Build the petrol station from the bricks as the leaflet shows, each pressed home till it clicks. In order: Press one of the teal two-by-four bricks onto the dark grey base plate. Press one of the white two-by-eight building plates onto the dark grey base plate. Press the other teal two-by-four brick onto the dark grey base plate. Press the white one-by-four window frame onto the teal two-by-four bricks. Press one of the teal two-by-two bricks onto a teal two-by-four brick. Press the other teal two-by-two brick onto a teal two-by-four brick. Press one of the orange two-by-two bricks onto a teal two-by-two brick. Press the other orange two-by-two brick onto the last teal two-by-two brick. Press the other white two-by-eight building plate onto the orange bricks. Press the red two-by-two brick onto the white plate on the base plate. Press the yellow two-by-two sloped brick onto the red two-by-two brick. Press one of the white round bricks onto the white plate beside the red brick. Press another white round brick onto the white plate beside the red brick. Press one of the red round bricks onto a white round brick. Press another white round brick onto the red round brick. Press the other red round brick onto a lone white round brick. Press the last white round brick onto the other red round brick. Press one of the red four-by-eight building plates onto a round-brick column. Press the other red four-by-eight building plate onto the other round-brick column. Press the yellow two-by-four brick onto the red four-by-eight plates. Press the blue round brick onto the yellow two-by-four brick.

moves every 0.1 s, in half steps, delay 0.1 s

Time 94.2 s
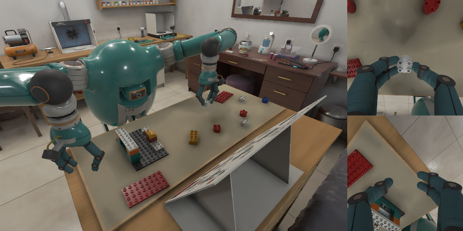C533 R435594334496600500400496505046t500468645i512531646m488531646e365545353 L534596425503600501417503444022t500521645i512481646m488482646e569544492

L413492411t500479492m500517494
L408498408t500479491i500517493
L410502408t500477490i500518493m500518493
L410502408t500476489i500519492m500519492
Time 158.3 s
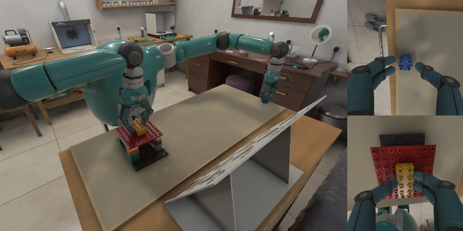C533 R466591376496600497418495443025t500479645i512521646m488521646e401543347 L619610453503600502419503441037t500528645i512474647m488473646e569552509

R500516500 Lt500496500i500505500m500504500
R500522498 Lt500496500i500505500m500504500
R500528498500500500500 L500498500t500496500i500505500m500504500
R498526498 L500480498t500496500i500505500m500504500e496484501
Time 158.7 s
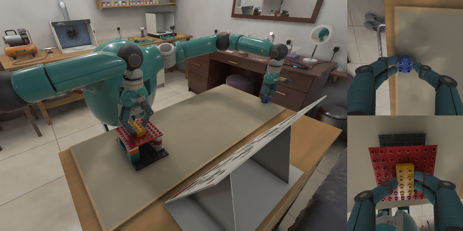C533 R466593376497600497418496443025t500479644i512522646m488521646e401544346 L618611453503600502419503441028t500524645i512479647m488478646e569552509

L502462498t500501500i500500499m500504500e497480496
L502470498i500500499m500504500e498494500
Lt500494498i500506498m500503499
Lt500482494i500513496m500509497
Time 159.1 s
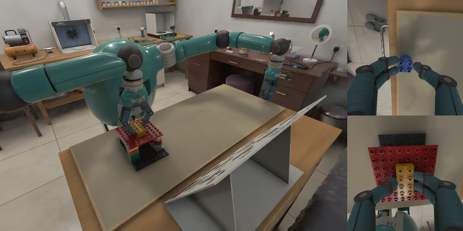C533 R466593376497600496418496443025t500479644i512522646m488521646e400544346 L618606453503600502419503441027t500525646i512480646m488481647e569550509

L502498498t500477491i500517494m500513495
Rt500521492i500483495m500483495 L500494498t500479492
R500514498t500507498i500494499m500494499 L491478493m500513495
R500506498t500499500i500501500m500501500 L478458485t500481492i500517494
